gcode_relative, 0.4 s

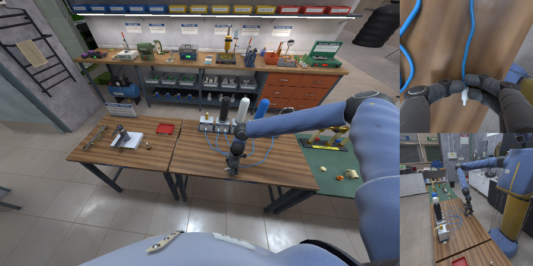R 589 -191 2, 0 0 -100, -98 -20 0, 0, tips 0 -15 158, 15 4 159, -15 12 159. Base. Camera 137 -3 858, 68 3 -74, 4 -100 0

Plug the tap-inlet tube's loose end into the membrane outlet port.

G91 G1 X4.0 Y-4.6 Z11.6 A0.0 B0.0 C-0.5 S0.0
M100 (thumb) 0.0 1.4 -0.8
